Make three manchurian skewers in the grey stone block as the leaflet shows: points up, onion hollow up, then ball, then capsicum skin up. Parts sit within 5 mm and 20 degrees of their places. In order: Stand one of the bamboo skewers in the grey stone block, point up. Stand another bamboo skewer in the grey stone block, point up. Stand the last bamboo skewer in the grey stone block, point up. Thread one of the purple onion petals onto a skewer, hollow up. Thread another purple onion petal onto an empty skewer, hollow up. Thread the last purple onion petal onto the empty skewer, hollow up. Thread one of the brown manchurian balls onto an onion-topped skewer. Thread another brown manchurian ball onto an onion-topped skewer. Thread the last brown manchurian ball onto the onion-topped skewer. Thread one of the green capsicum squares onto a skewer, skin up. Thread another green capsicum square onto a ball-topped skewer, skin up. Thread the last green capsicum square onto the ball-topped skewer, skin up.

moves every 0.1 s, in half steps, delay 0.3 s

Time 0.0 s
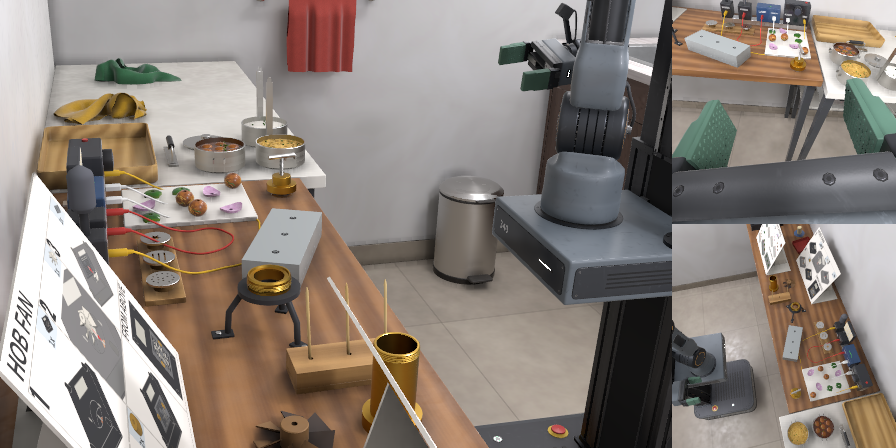C523 R586581643404511475473472592094e615517597

hold
B503500505
B510500518
B521501536
B530501553
B536502563
R499500498 B540503569
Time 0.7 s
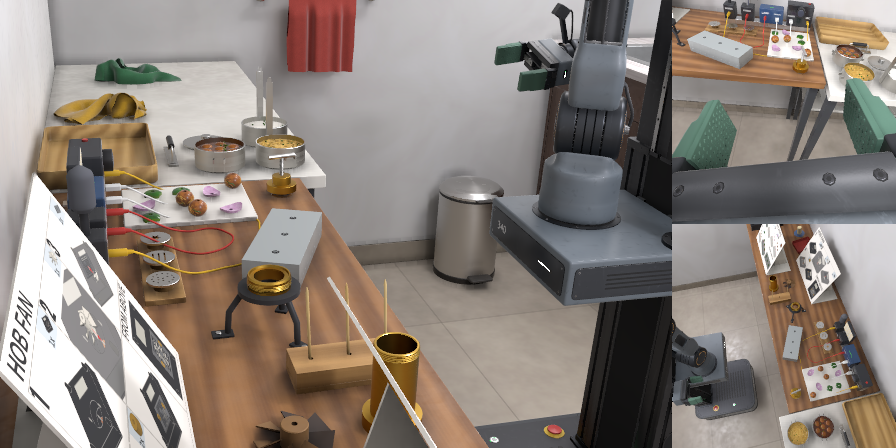C523 R583581641405511472470472591094e613517597

B540503569
B537502562
B531502551
B523501537
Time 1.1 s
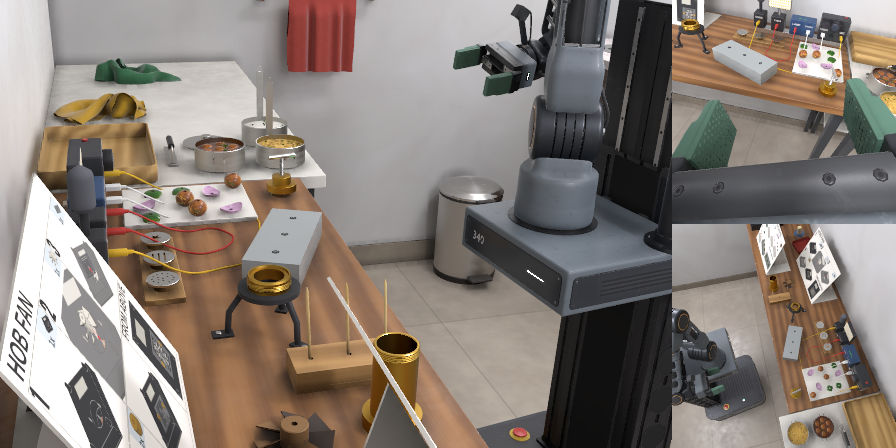C523 R561581627412511455454472584094e601517590

B513500520
hold
R502500504
hold
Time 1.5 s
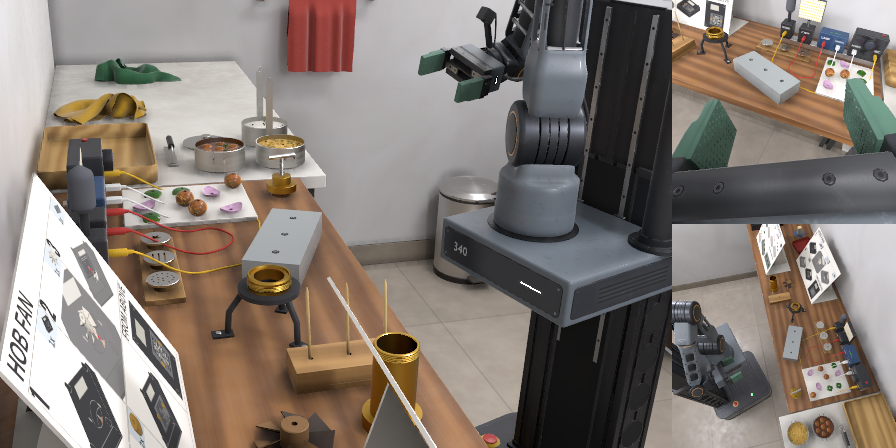C523 R547581614419511443442472577094e590517581

hold
hold
R495500501500500500460
R471506506507500497460
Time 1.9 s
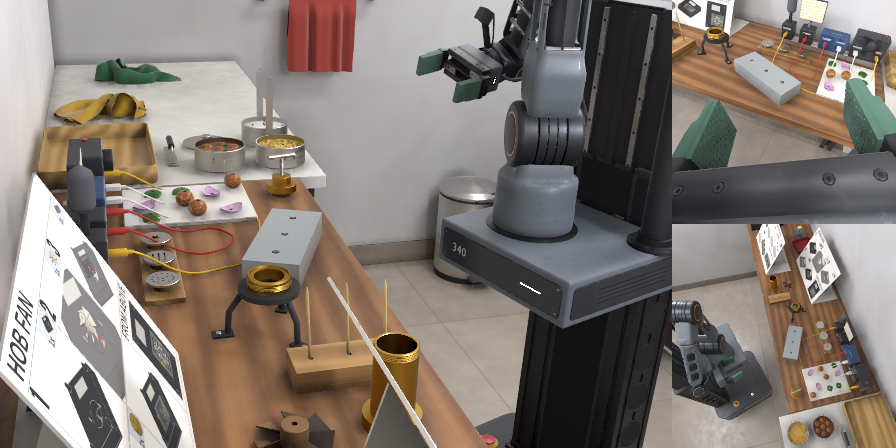C523 R547581614419511443442472577094e590517581

R443510510513502494460
R411512511519504493500
R391512511521506492500
R383508504519508493460
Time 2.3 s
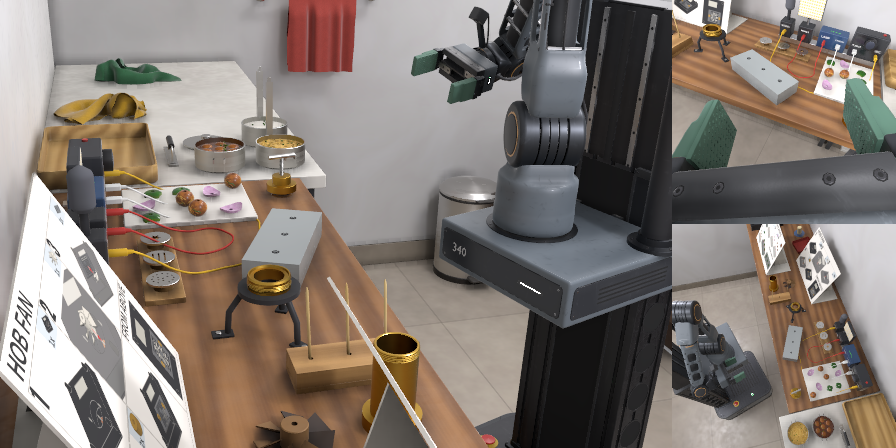C523 R543582615419514443442471576094e590517581

R383504496515510495460
R383500485512510496460
R382496475511512497462
R387494462508512498500
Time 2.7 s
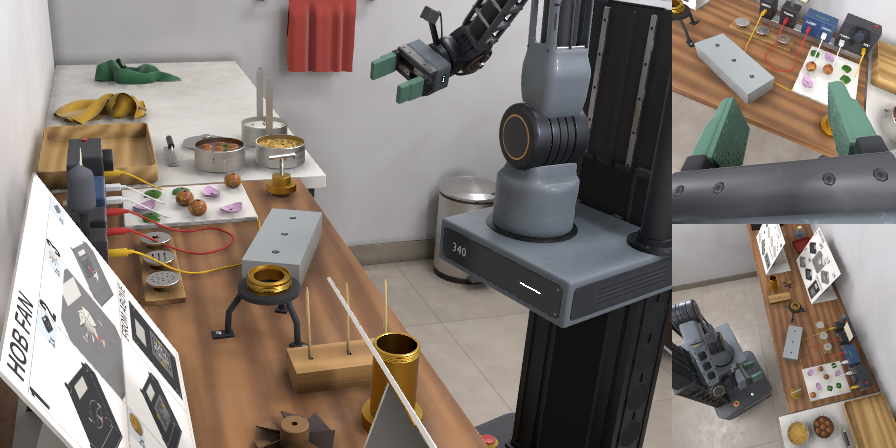C523 R521584616418526448442464574064e589517582

R393494453505512496500
R397492442500510496500
R402492433500510496500
R413494424499510495500
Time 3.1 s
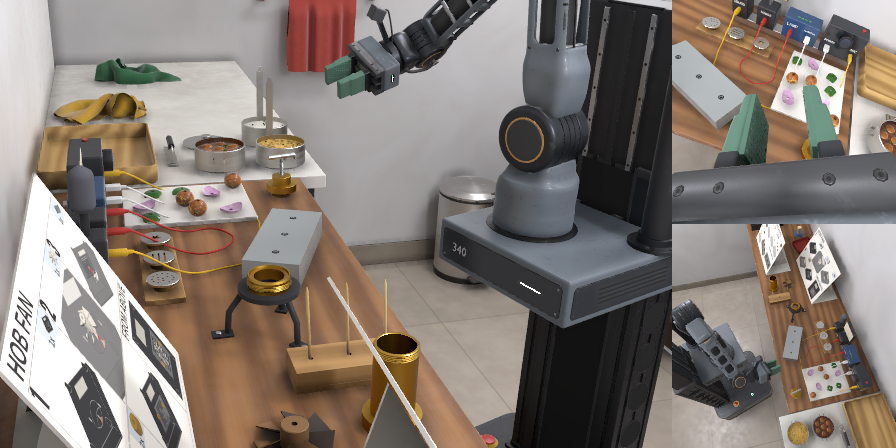C523 R497584609416531456446461575028e588517584

R419494413495510492500
R427496404494510491500
R438500399494510491500
R451502393493508489500
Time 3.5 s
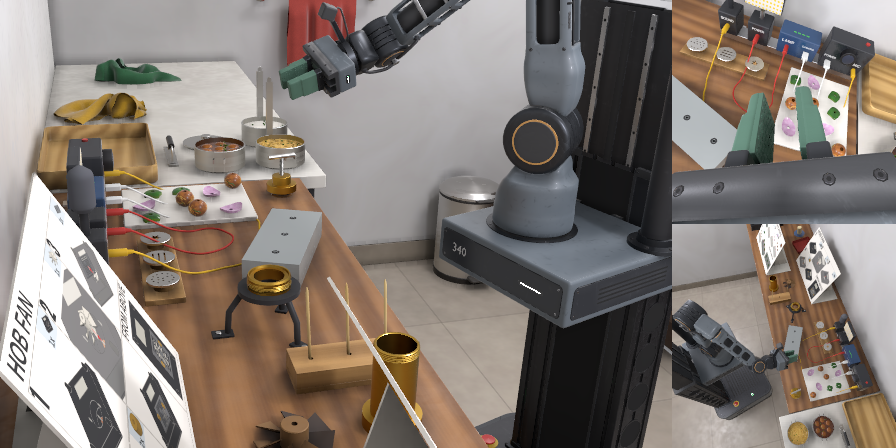C523 R478583595415535462450463578022e584517585

R458504388494508487500
R472508385492506486500
R483512382493506484500
R494512379493504484500
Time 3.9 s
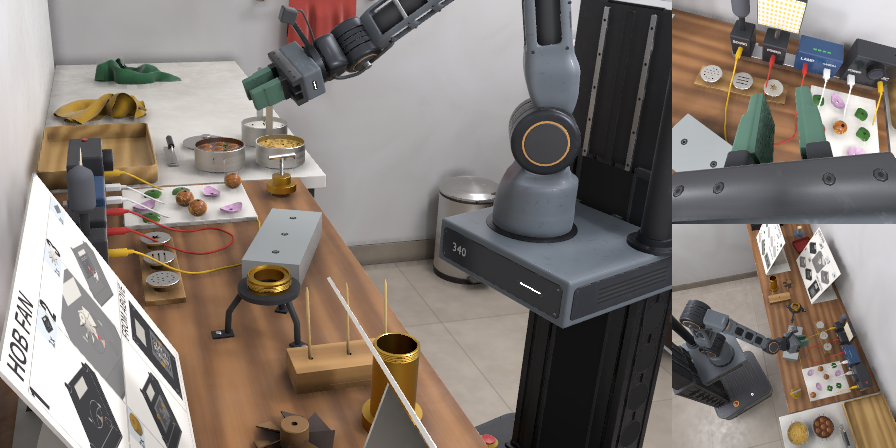C523 R466583574415540466452470583022e580518583

R503514380494504482500
R514516382494502480500
R524518384494502480500
R535520385496502479500
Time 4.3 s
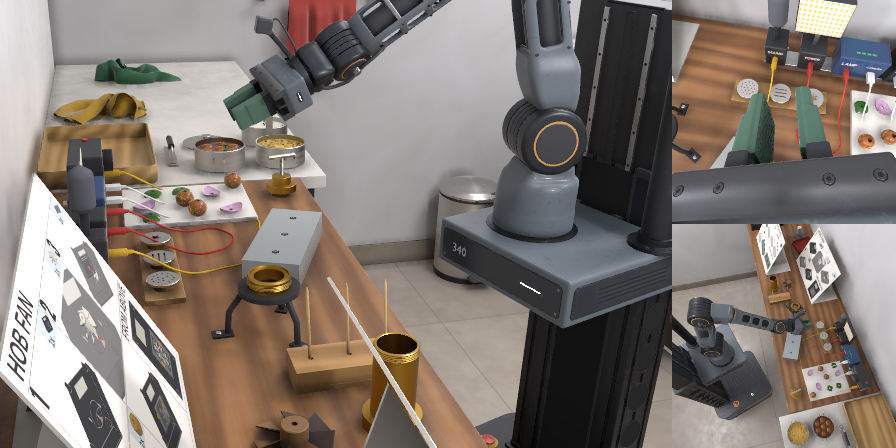C523 R463586550419548467453479586022e576518580

R543524388498502480500
R551524390499500478500
R556524396499498478500
R566526400502498478500
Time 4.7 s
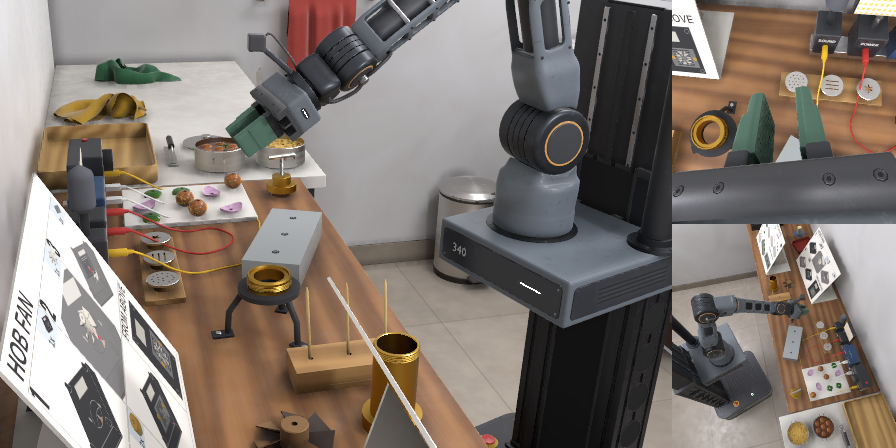C523 R468590526426559468453488587022e573519575

R571526403502498478500
R577526409502498478500
R583526415505498477500
R588528420506496478500
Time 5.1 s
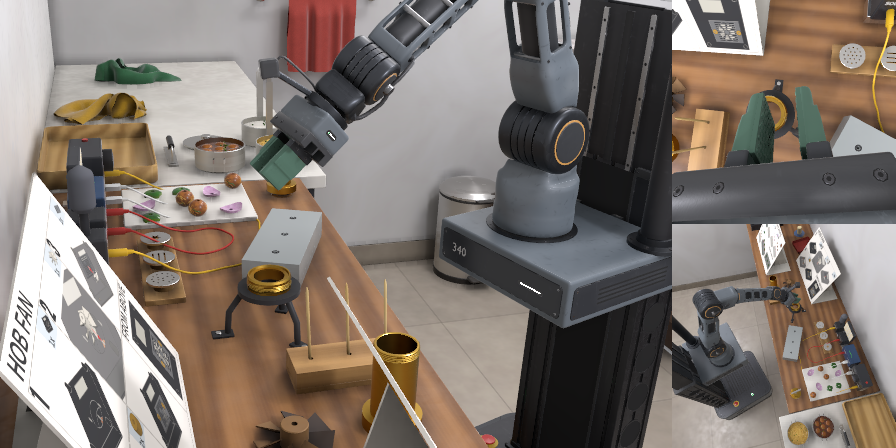C523 R480595505436570468452495587022e572520568

R592530425507496476500
R597530433509496477500
R598532440511496478500
R584528455510496483500
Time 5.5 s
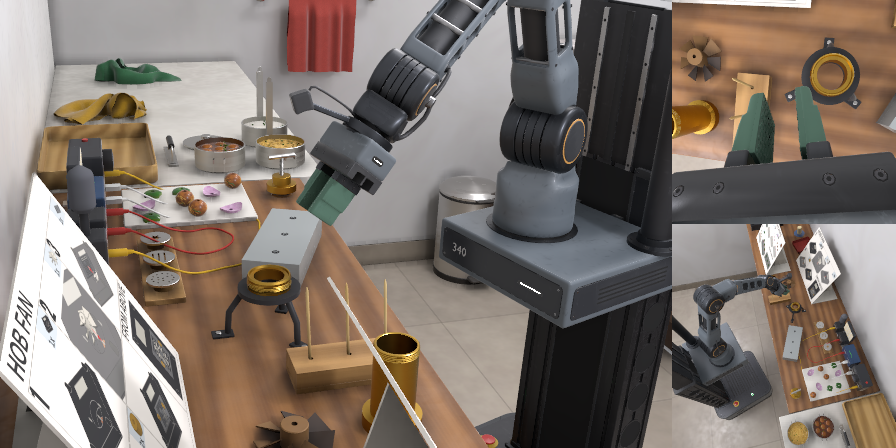C523 R498600487448580470450499586022e572522562

R565526470509496485500
R537514485
hold
hold
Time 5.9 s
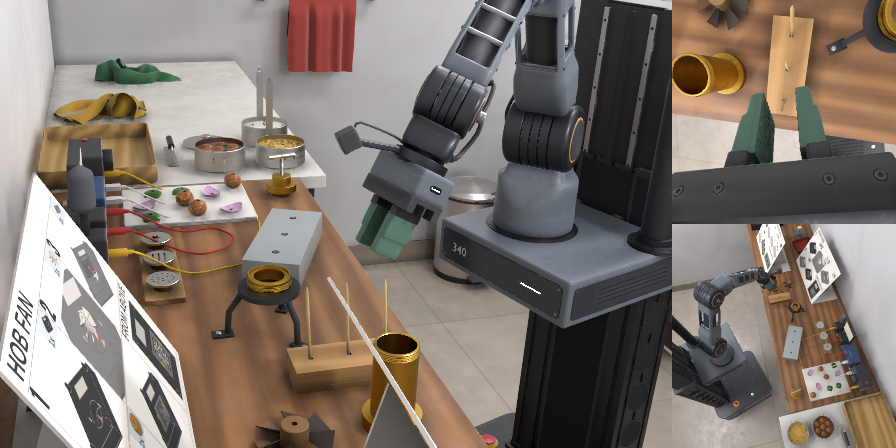C523 R517606476460588476448500585022e574523555

hold
hold
hold
hold
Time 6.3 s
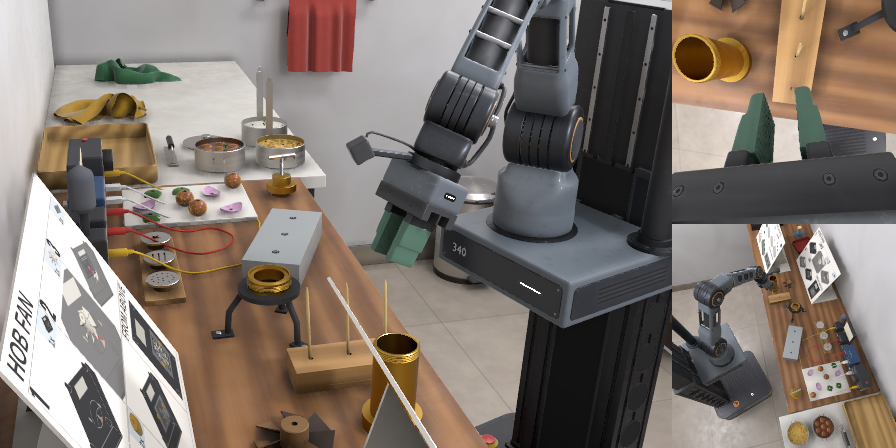C523 R520607475462590477447500585022e574524554

R497500501
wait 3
R509524505503500495500
R515550509506500490500
R514568508506500490500
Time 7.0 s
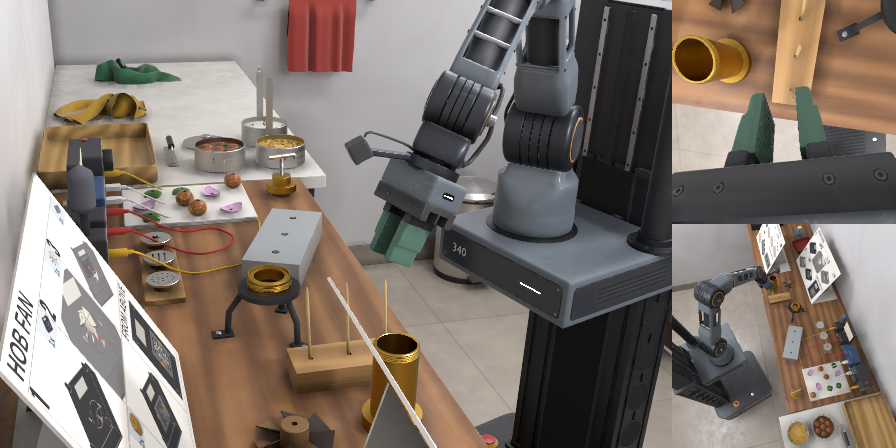C523 R519607475462590477447500585022e574524554

R509570505
R505568503502500497500
R502558501
R500534500
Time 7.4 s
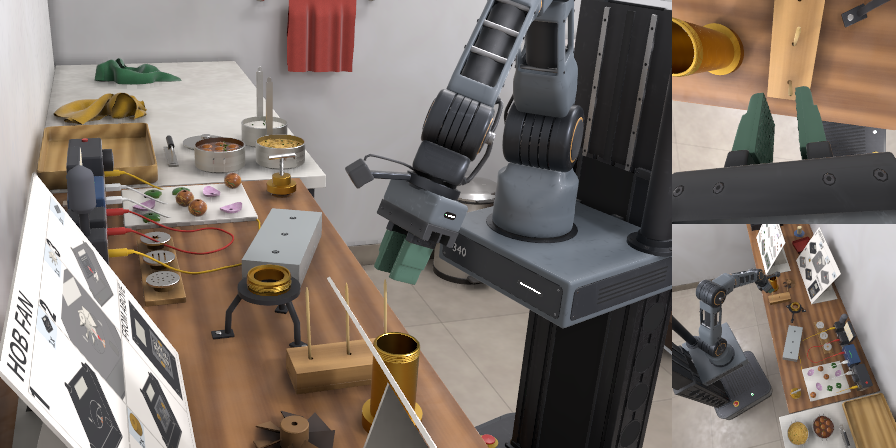C523 R522616477467592480447500585022e573525551

hold
R502500501
hold
R500500500500500500478
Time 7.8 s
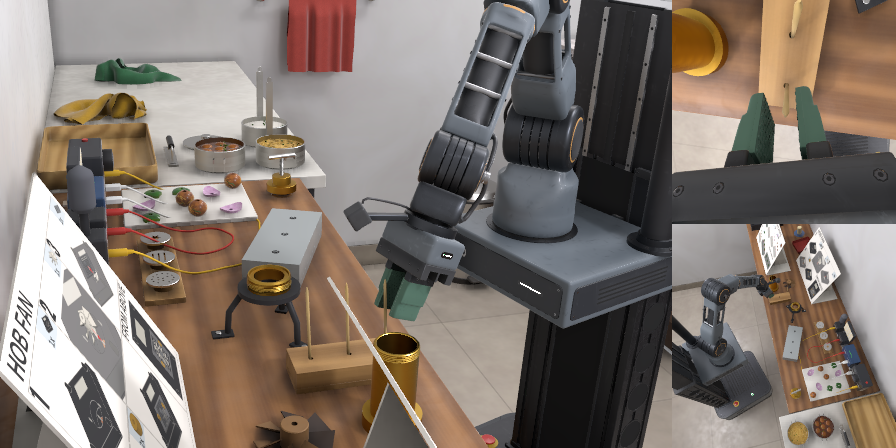C523 R522627477468593481447500585022e570529546

hold
hold
hold
hold
hold
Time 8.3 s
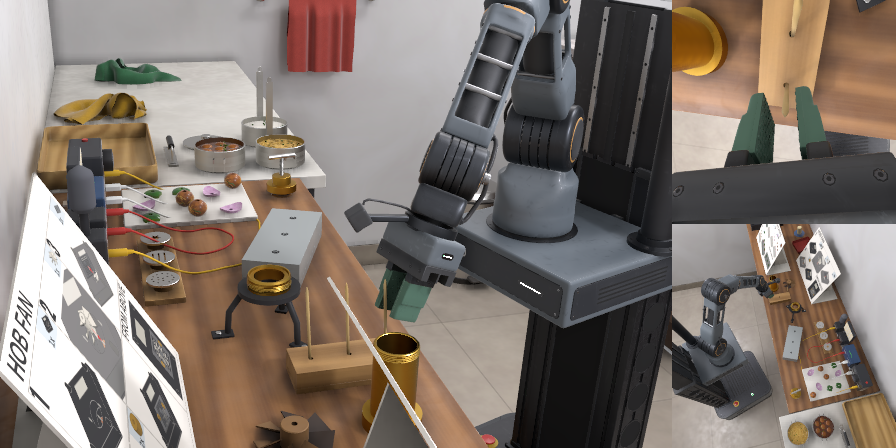C523 R522627477468593480447500585021e570529546

R500496500
R500474500
R498450503499502502500
R492430514499504502500
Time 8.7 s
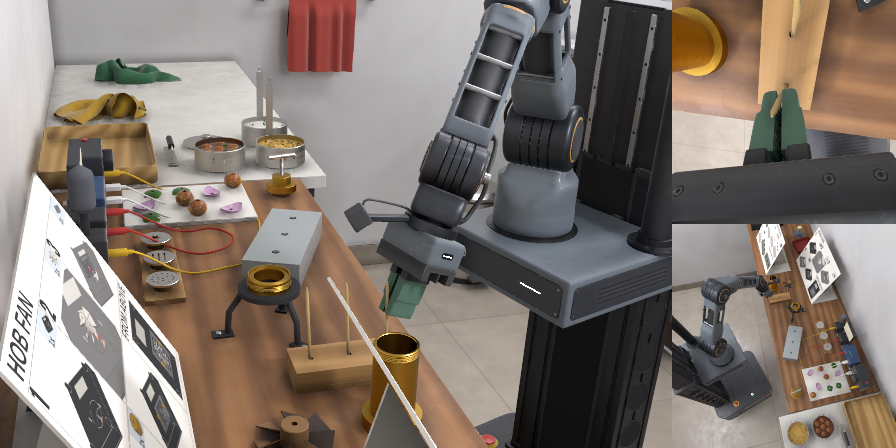C523 R522627477468593480447500585003e570529546

R482426529499508502500
R465446554501512503500
R452472579501518503500
R444492592500522500500
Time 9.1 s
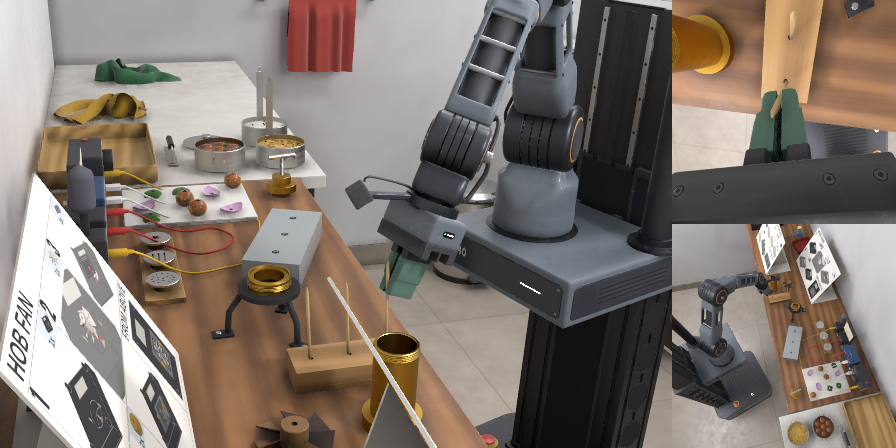C523 R522618478467592480448500586002e572526551

R442498596500522500500
R442500596499522502500
R441500597501524503500
R441500597501524503500
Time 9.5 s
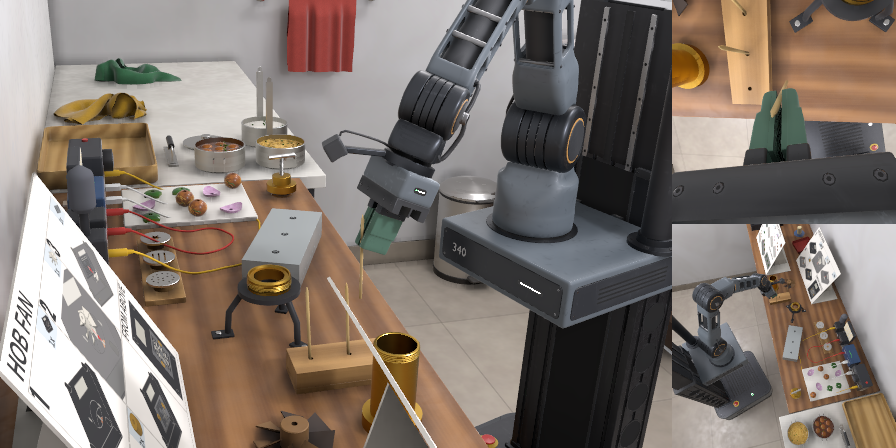C523 R513611493464592484459500591002e574522560

R440500595501524503500
R442502596501522503500
R444502592501522503500
R450504582501520503500
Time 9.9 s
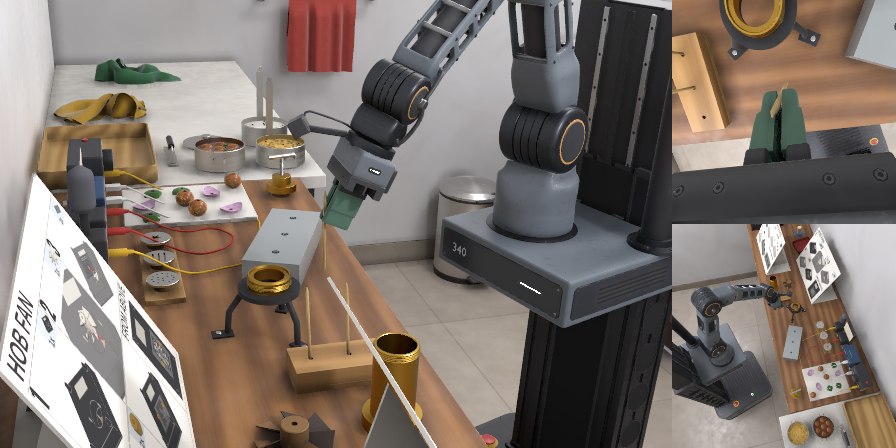C523 R501611512461592489474500597002e573520567

R458508568500516500500
R467512555500512500500
R474510543502510501500
R484506526
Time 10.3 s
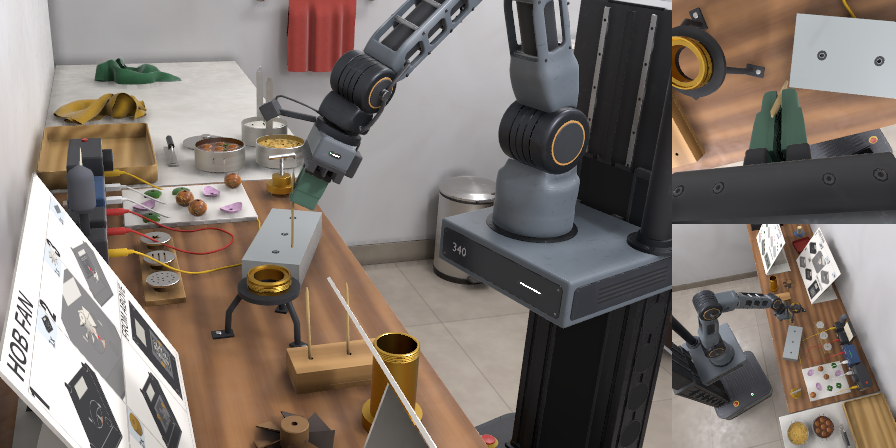C523 R489611531459591495489500599002e571520571

hold
hold
hold
hold
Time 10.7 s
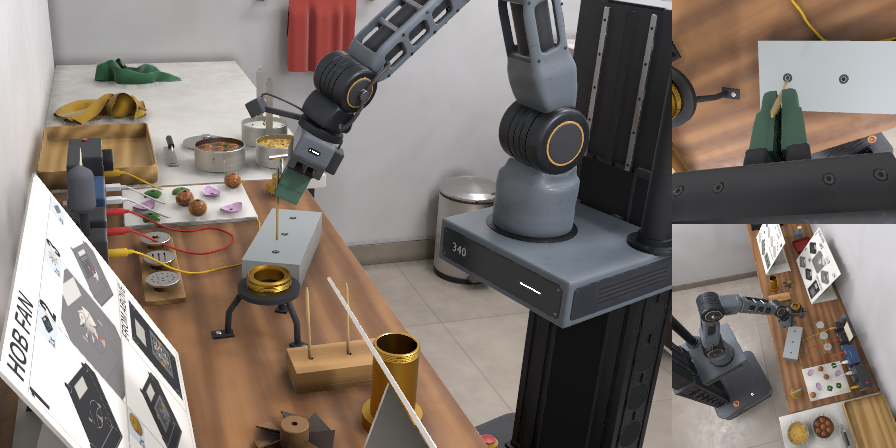C523 R484613540459591499496500600002e568521572

R499512497499502502500
R500524496
R500530496499500502500
R501528498
R500532500
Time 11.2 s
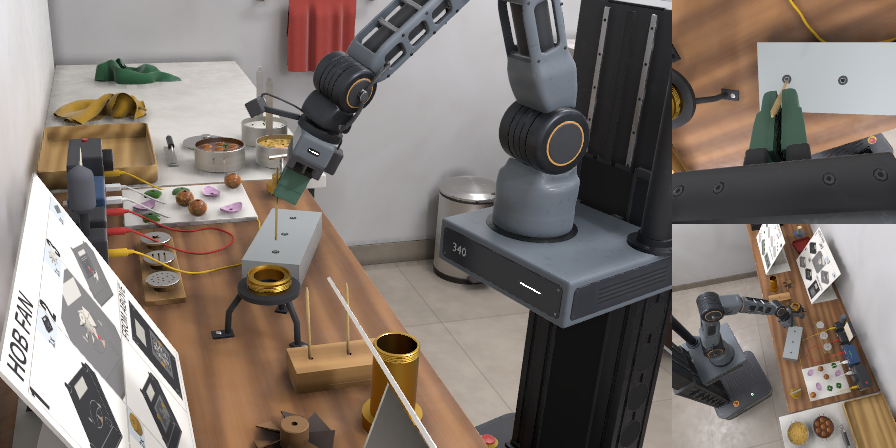C523 R484614540458591499497500600002e568521571

R500538500
R502552501
R502558501
R502542501
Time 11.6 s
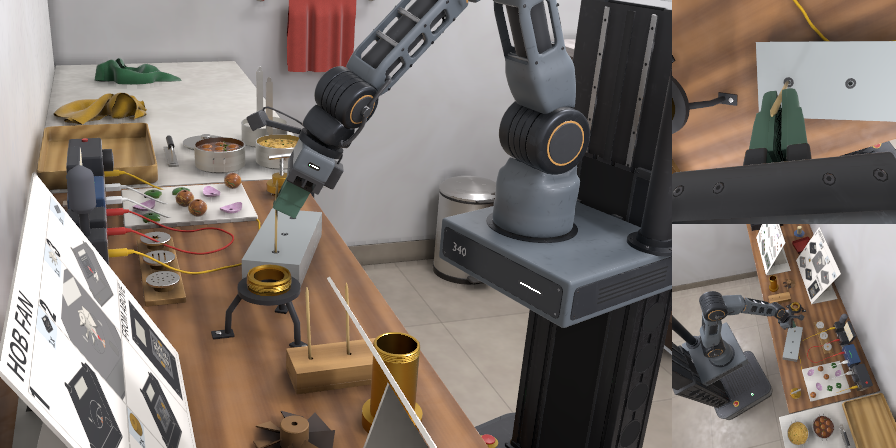C523 R484618539456590498497501600003e566522570

hold
hold
hold
R502510501
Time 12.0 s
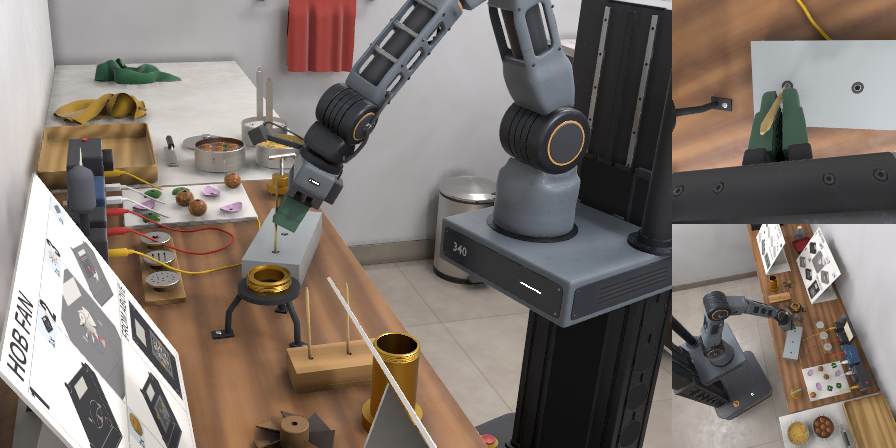C523 R484624539455589498497501600003e562523569

R502502501
R501496503
R501492503
hold
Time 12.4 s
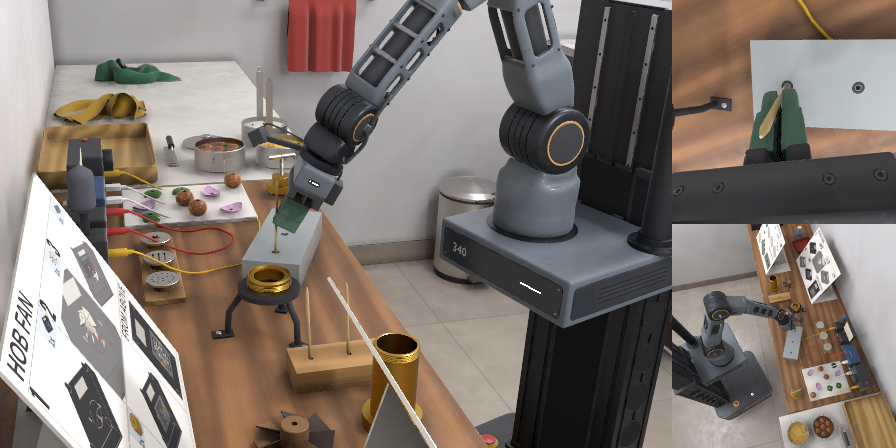C523 R484624539456590498497501600003e562523569

hold
R498500499
hold
hold
